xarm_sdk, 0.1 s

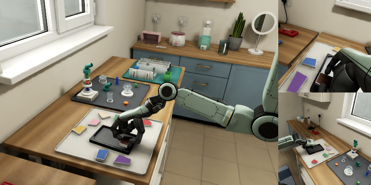R 470 211 857, -12 36 -93, 94 33 1, 16, tips 23 31 129, 23 79 131, 8 54 75, -14 51 68. Camera 12 751 1450, 53 -71 -46, -78 -63 6
arm.set_servo_cartesian([469.9, 210.8, 857.1, 179.6, -21.9, 109.3])
arm.set_gripper_position(119)
arm.move_thumb(22.6, 31.4, 129.3)
arm.move_index(23.1, 79.4, 130.6)
arm.move_middle(7.9, 53.7, 75.3)
arm.move_ring(-13.6, 51.4, 67.7)

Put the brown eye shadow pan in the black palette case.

arm.set_servo_cartesian([468.8, 209.5, 855.6, 179.9, -21.8, 109.3])
arm.set_gripper_position(5)
arm.move_thumb(23.2, 39.3, 126.3)
arm.move_index(24.2, 71.8, 127.6)
arm.move_middle(7.9, 53.8, 75.2)
arm.move_ring(-13.5, 51.4, 67.7)
